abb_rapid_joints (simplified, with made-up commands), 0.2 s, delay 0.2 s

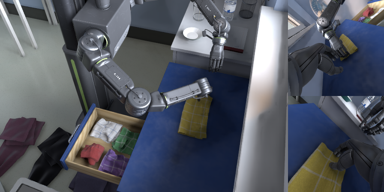R joints 69 32 -80 77 101 -58 -51, 552 -65 129, 0 0 -100, 7 100 0, 27, tips 12 20 104, 18 59 105, 4 59 105, -11 60 102, -24 62 91. L joints 99 31 -115 77 -31 45 109, 571 53 224, 1 -18 -98, -6 98 -18, 29, tips 13 -18 105, 18 -61 105, 3 -61 106, -11 -61 102, -23 -62 92. Torso joints 566. Base. Camera 606 -992 1217, -23 60 -77, 95 32 -3
T_ROB_R: MoveAbsJ [69.4,31.6,-80.5,77.1,101.1,-58.4,-50.5], v10, fine, tool0;
T_ROB_R: g_MoveTo 26.7;
T_ROB_R: Set_thumb [12.4,19.9,104.5];
T_ROB_R: Set_index [17.6,59.2,105.0];
T_ROB_R: Set_middle [3.5,59.2,105.4];
T_ROB_R: Set_ring [-10.6,59.6,102.2];
T_ROB_R: Set_little [-23.5,61.8,91.3];
T_ROB_L: MoveAbsJ [99.0,30.8,-115.3,76.5,-30.7,44.7,109.4], v10, fine, tool0;
T_ROB_L: g_MoveTo 29.5;
T_ROB_L: Set_thumb [12.8,-18.4,104.6];
T_ROB_L: Set_index [17.5,-60.5,105.5];
T_ROB_L: Set_middle [3.2,-60.6,105.6];
T_ROB_L: Set_ring [-10.6,-60.6,102.3];
T_ROB_L: Set_little [-22.8,-61.8,92.2];
Set_torso [566.2];
Set_base [0.0,0.0,0.0];

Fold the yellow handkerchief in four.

T_ROB_R: MoveAbsJ [68.9,31.5,-80.4,76.7,101.0,-57.9,-51.1], v10, fine, tool0;
T_ROB_R: g_MoveTo 26.9;
T_ROB_R: Set_thumb [12.5,19.6,104.5];
T_ROB_R: Set_index [17.6,59.3,104.8];
T_ROB_R: Set_middle [3.5,59.1,105.4];
T_ROB_R: Set_ring [-10.6,59.5,102.3];
T_ROB_R: Set_little [-23.5,61.7,91.3];
T_ROB_L: g_MoveTo 29.3;
T_ROB_L: Set_thumb [12.7,-18.6,104.6];
T_ROB_L: Set_index [17.6,-60.4,105.4];
T_ROB_L: Set_middle [3.6,-61.4,105.3];
T_ROB_L: Set_ring [-10.9,-60.0,102.5];
T_ROB_L: Set_little [-23.1,-61.3,92.2];
Set_base [-0.2,-0.1,0.0];
